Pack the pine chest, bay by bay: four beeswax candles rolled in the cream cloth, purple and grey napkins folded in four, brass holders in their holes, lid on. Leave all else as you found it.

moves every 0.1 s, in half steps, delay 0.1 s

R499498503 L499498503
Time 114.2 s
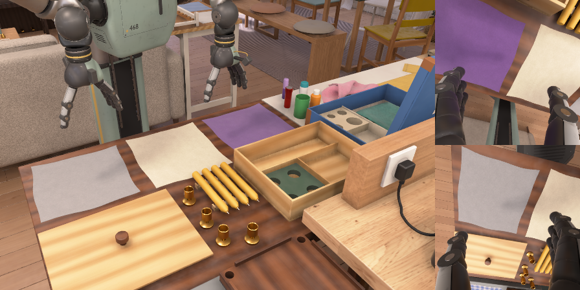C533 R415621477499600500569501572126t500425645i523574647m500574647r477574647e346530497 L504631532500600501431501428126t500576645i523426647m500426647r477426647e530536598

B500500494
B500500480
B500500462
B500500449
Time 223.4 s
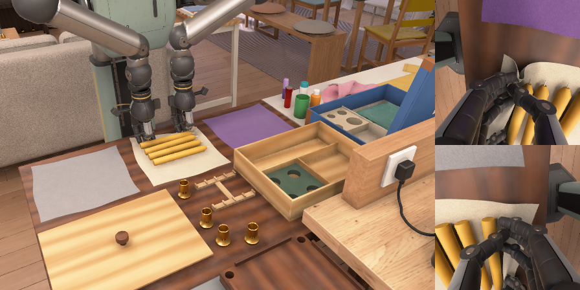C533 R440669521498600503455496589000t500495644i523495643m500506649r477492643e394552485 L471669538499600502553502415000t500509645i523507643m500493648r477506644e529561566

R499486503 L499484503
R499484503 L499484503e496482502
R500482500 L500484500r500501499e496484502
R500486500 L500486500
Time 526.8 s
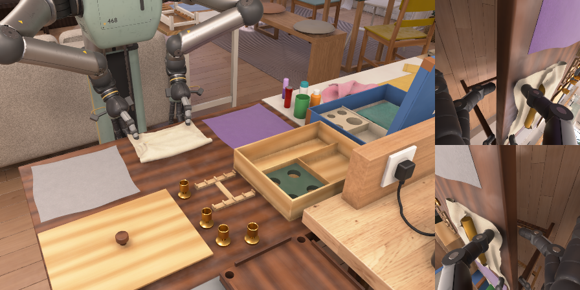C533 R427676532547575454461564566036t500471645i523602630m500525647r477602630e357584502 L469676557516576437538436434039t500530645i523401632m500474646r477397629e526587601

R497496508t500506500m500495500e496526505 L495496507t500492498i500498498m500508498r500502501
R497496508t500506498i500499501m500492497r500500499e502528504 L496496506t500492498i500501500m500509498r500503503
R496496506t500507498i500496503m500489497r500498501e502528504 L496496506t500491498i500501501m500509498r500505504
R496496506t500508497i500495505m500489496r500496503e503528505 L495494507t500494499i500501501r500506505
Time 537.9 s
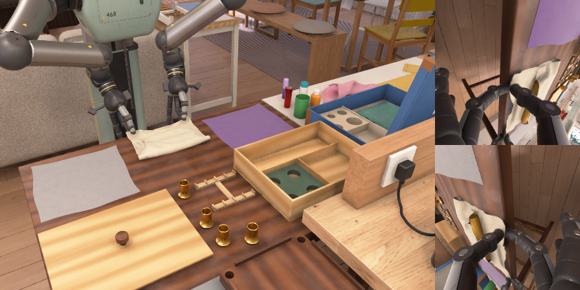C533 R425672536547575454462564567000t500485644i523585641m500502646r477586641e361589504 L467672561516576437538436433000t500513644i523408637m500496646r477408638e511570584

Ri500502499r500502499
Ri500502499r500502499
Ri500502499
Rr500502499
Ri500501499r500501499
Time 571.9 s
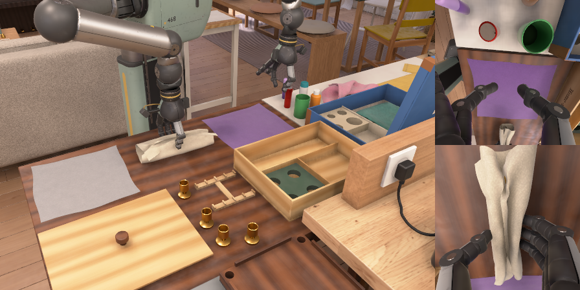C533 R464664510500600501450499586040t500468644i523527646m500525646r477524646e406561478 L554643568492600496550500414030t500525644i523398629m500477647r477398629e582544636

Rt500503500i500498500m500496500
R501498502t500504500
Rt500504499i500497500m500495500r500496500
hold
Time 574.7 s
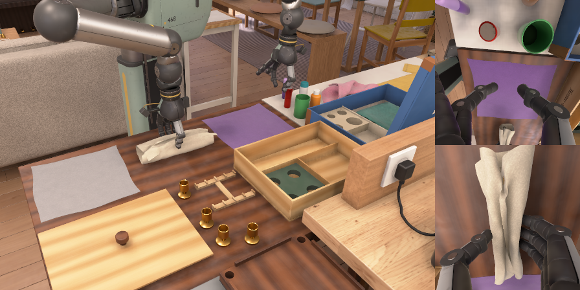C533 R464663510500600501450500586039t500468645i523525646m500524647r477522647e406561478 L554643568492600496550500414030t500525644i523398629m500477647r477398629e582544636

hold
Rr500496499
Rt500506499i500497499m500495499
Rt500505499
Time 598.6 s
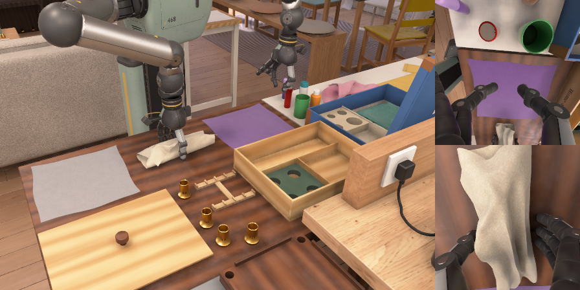C533 R465670508500600500451500587092t500444645i523554646m500554646r477554646e408564477 L554643568492600496550500414030t500525644i523398629m500477647r477398629e582544636

R499502503
R499502503500500500500
hold
R498502501500500500500
Ri500500501
hold
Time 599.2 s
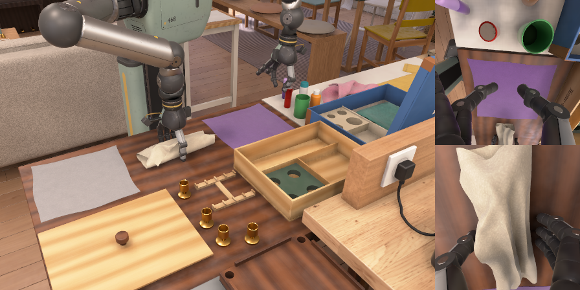C533 R465670508499600501451499587092t500444645i523554646m500554646r477554646e408564477 L554643568492600496550500414030t500525644i523398629m500477647r477398629e582544636

Rt500503500i500497500m500497500r500498500
R499500503t500507500i500494500m500494500r500494500
Rt500510500i500490500m500491500r500491500
Rt500512500i500488500m500489500r500489500
R498500501i500488500m500488500r500488500
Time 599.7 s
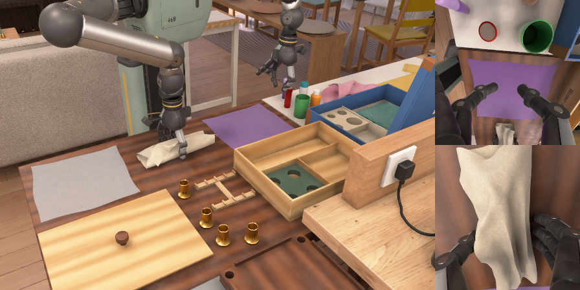C533 R465670508499600501451499587081t500449645i523549646m500548646r477548646e409564477 L554643568492600496550500414030t500525644i523398629m500477647r477398629e582544636

Ri500488500m500488500r500488500
Rt500506500i500488500m500488500r500488500
Rt500507500i500488500m500489500r500488500
Rt500509500i500494500m500495500r500495500
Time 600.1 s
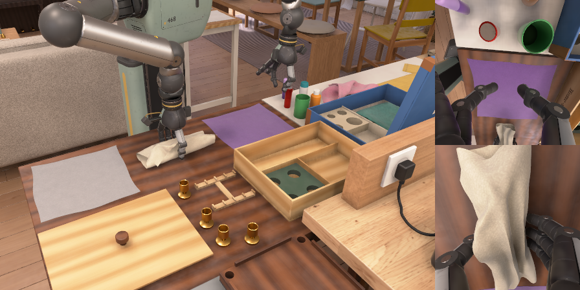C533 R465670508499600501451499587063t500455645i523538646m500536646r477538646e408564477 L554643568492600496550500414030t500525644i523398629m500477647r477398629e582544636

Rt500499500i500495500m500495500r500495500
Ri500496500r500495500
hold
Rm500495500r500495500
Rm500495500r500495500
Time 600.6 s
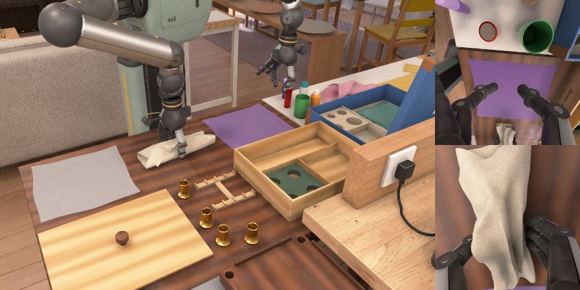C533 R465670508499600501451498587062t500453645i523530647m500533647r477535647e408564477 L554643568492600496550500414030t500525644i523398629m500477647r477398629e582544636

Rr500495500
Rt500501500r500494500
hold
Rt500501500
Rt500504500m500498499r500498499
Rt500511500i500495499m500495499r500494499
Rt500517499i500492498m500491498r500491498
Rt500519498i500491498m500490498r500490498
hold
Rt500522498i500489498m500488498r500488498
R500500500t500527496i500487497m500486497r500485497
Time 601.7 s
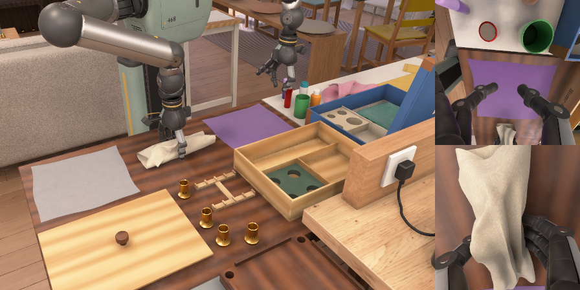C533 R465670508499600501451498587060t500454645i523529646m500531647r477534647e408564477 L554643568492600496550500414030t500525644i523398629m500477647r477398629e582544636

R500498500i500486497m500485497
Rt500528496
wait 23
R499494503
R499492503
R498490501
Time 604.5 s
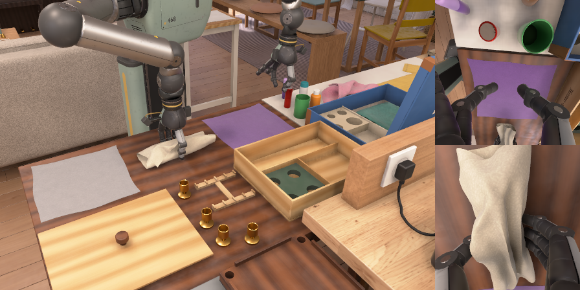C533 R465670508499600501451499587060t500454645i523529646m500531647r477534647e408564477 L554643568492600496550500414030t500525644i523398629m500477647r477398629e582544636

R498488501
R499488503
R499488503
R501488502
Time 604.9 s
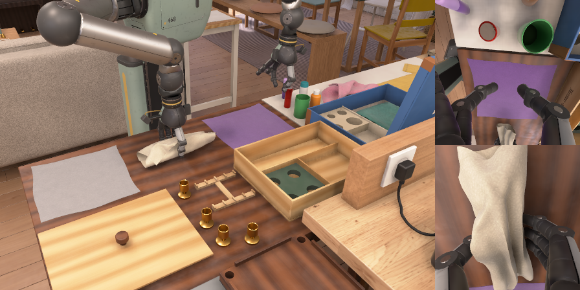C533 R465668508499600501451499587060t500454645i523529647m500531647r477534647e408563478 L554643568492600496550500414030t500525644i523398629m500477647r477398629e582544636

R501488502
R499492503
hold
hold
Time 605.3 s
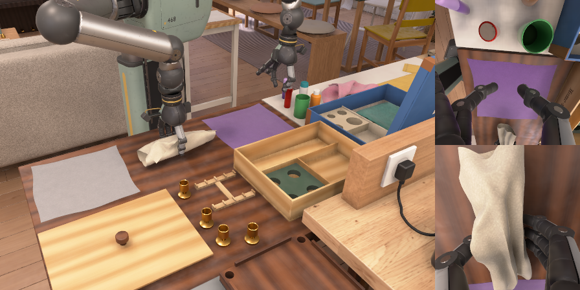C533 R465666508499600501451499587060t500454645i523529647m500531647r477534647e407562478 L554643568492600496550500414030t500525644i523398629m500477647r477398629e582544636

R501496502
R504496503
R508494503
R515492503
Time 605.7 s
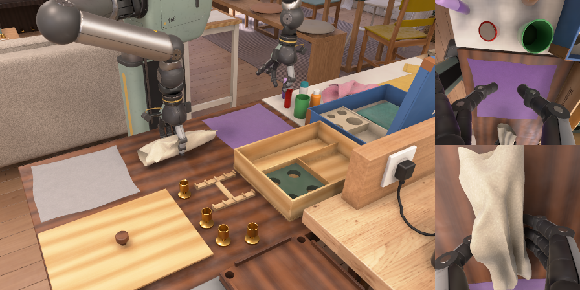C533 R465666508499600501451499587060t500454645i523529647m500531647r477534647e408562478 L554643568492600496550500414030t500525644i523398629m500477647r477398629e582544636

R524488503
R534484505
R546482506502502499500
R551480508e553482502
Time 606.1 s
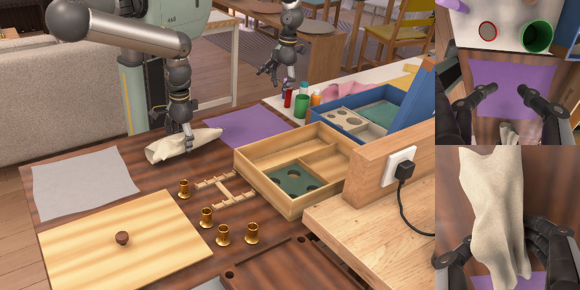C533 R472664509499600501452499588060t500454645i523529647m500531647r477534647e413561477 L554643568492600496550500414030t500525644i523398629m500477647r477398629e582544636

R553478507r500485497
R556476508501500502500
R557478507
R558478504
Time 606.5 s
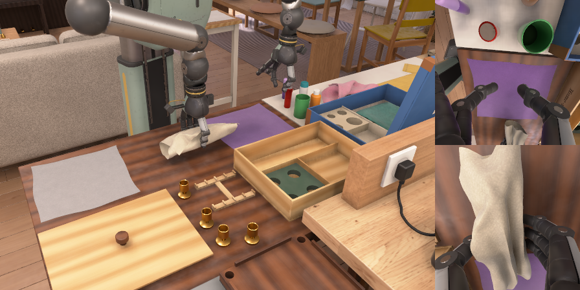C533 R484660510498600502452497588060t500454645i523529647m500531647r477534647e425557478 L554643568492600496550500414030t500525644i523398629m500477647r477398629e582544636

R555478503
R556478505502502499500
R558478504
R556478501502502499500
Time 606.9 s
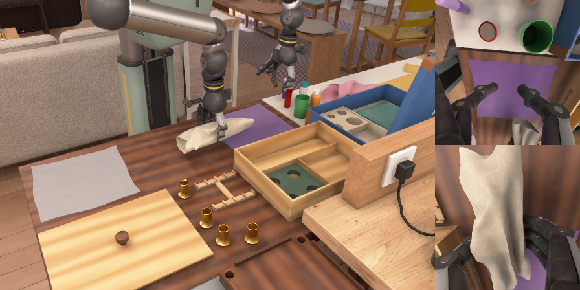C533 R497655511498600503453496588060t500454645i523529647m500531647r477534647e436555480 L554643568492600496550500414030t500525644i523398629m500477647r477398629e582544636

R556478501
R556478501501502502500e553486520
R555478499e551486521
R555478499503500501500e547490521
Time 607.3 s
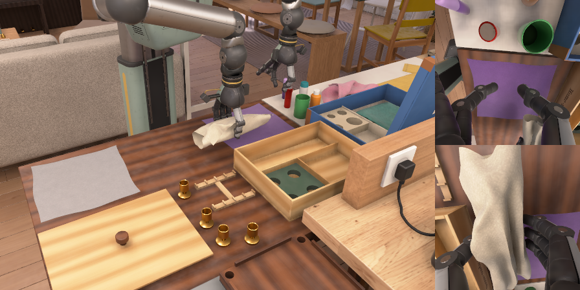C533 R510651510497600505454495589060t500454645i523529647m500531647r477534647e446553484 L554643568492600496550500414030t500525644i523398629m500477647r477398629e582544636

R557478498
R556478496502502499500
R555482493503502501500e550490528
R556484487e554480535
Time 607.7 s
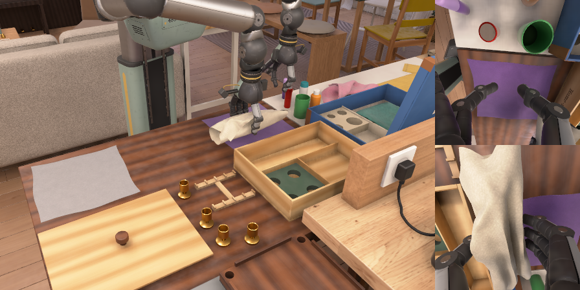C533 R522647510497600507455492589060t500454645i523529647m500531647r477534647e456551489 L554643568492600496550500414030t500525644i523398629m500477647r477398629e582544636

R554486479502502499500e549484535
R552490474502502499500
R548494467503502501500
R544496464
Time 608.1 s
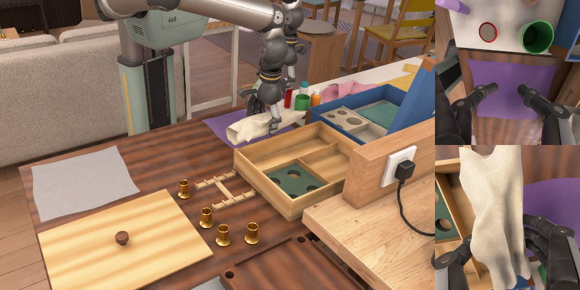C533 R535645505496599509456490589060t500454645i523529647m500531647r477534647e466548496 L555643568492600496550500414030t500525644i523398629m500477647r477398629e582544636

R542498463503500501500
R540498464
R534496469500502500500
R527498477500502500500
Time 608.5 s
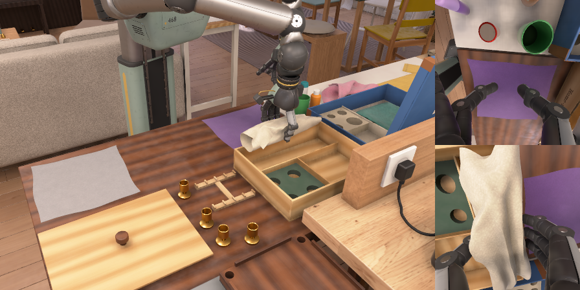C533 R544645497494599512457487589060t500454645i523529647m500531647r477534647e476551503 L555643568492600496550500414030t500525644i523398629m500477647r477398629e582544636

R518502482
R511506486500500500500
R507508492
R503510496
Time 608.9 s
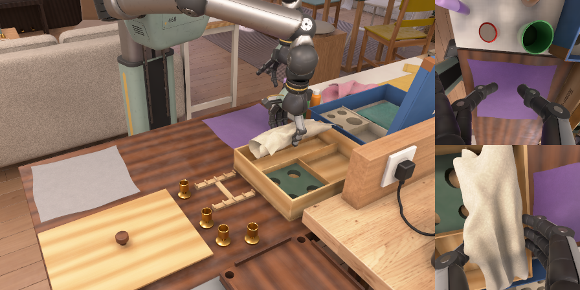C533 R549646493494599512457486589060t500454645i523529647m500531647r477533647e483555509 L555643568492600496550500414030t500525644i523398629m500477647r477398629e582544636

R499510498
R496508500
R496506500
hold
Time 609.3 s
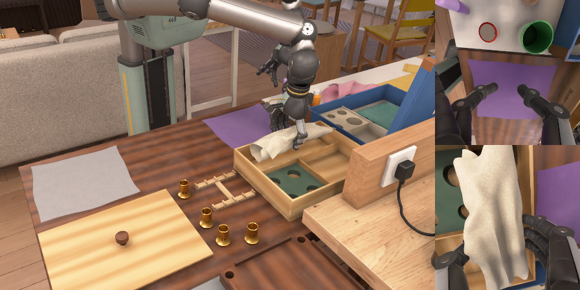C533 R549649492494599512457486589060t500454645i523529647m500531647r477533647e485557511 L555643568492600496550500414030t500525644i523398629m500477647r477398629e582544636

R496500502
hold
R496498500
hold
hold
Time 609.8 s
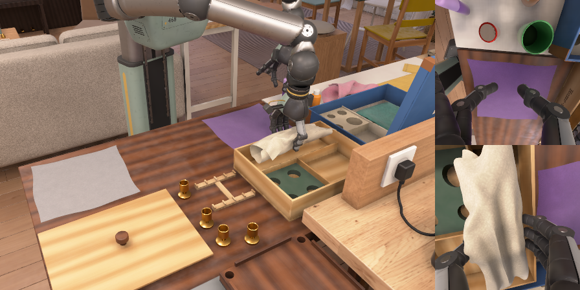C533 R549650492494599512457487589060t500454645i523529647m500531647r477533647e485557511 L555643568492600496550500414030t500525644i523398629m500477647r477398629e582544636

hold
hold
hold
R492496502
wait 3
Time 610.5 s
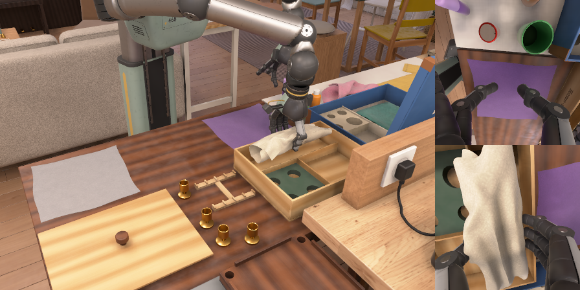C533 R549650492494599512457487589060t500454645i523529647m500531647r477533647e484557510 L555643568492600496550500414030t500525644i523398629m500477647r477398629e582544636

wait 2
R496498502
R496500502
R496506500
R497510499
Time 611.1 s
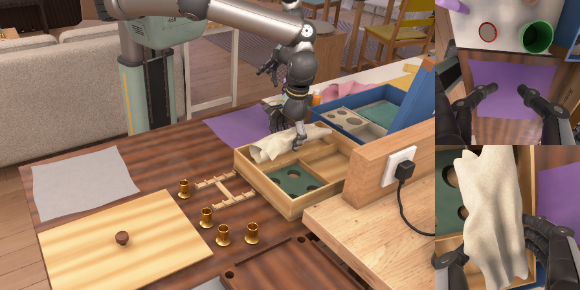C533 R549650492494599512457486589060t500454645i523529647m500531647r477533647e484557510 L555643568492600496550500414030t500525644i523398629m500477647r477398629e582544636

R497512499
R497512499
R496514500
R496514500
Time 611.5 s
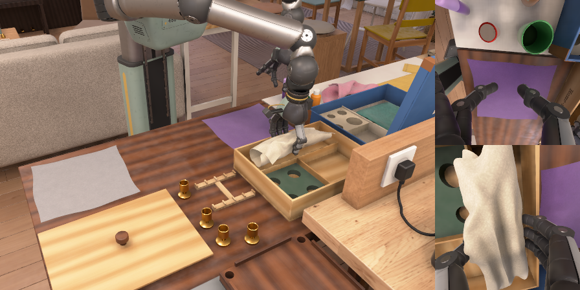C533 R549653492494599512457486589060t500454645i523529647m500531647r477533647e485560510 L555643568492600496550500414030t500525644i523398629m500477647r477398629e582544636

R496512500
R497510499
R496508502
R496508502
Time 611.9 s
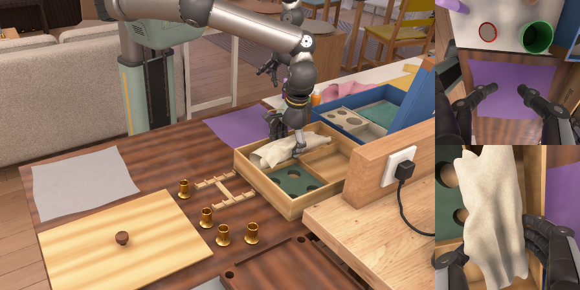C533 R549657491494599512457486589060t500454645i523529647m500531647r477533647e486562511 L555643568492600496550500414030t500525644i523398629m500477647r477398629e582544636

R496506500
R496506500
R495504503
R495504503
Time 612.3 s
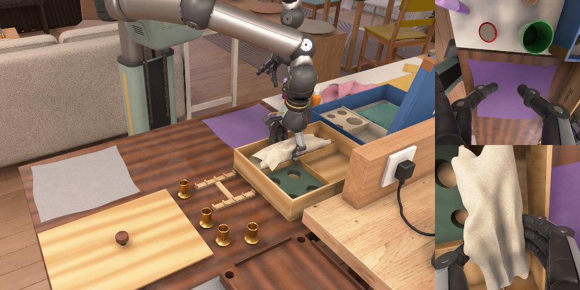C533 R549659491494599512457486589060t500454645i523529647m500531647r477533647e486564511 L555643568492600496550500414030t500525644i523398629m500477647r477398629e582544636

Rr500485497
R496500500
hold
hold
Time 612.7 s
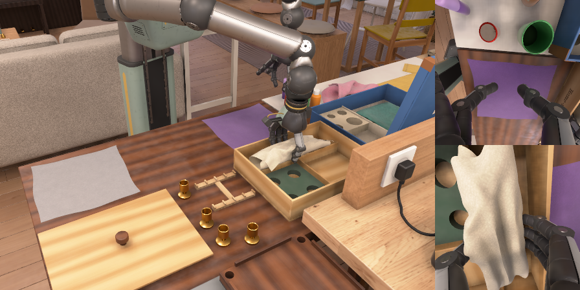C533 R549659491494599512457487589060t500454645i523529646m500531647r477533647e486564511 L554643568492600496550500414030t500525644i523398629m500477647r477398629e582544636

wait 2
R496496502
R496492502503500501500
R495490503
R495488503
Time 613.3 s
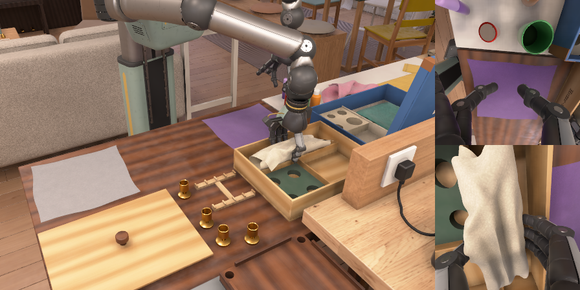C533 R549659491493599513457486589060t500454645i523529647m500531647r477533647e486564511 L555643568492600496550500414030t500525644i523398629m500477647r477398629e582544636

R494486505
R493486508
R491490509
R492494506
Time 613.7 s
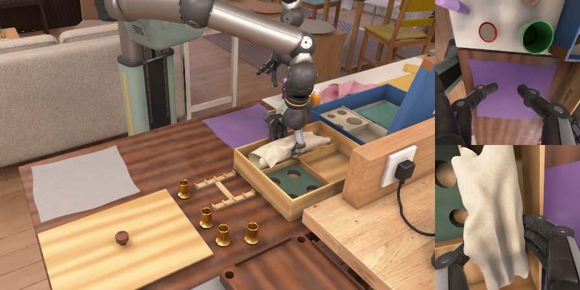C533 R549657493494599513457486589060t500454645i523529647m500531647r477533647e485562511 L555643568492600496550500414030t500525644i523398629m500477647r477398629e582544636

hold
R495496503
hold
hold
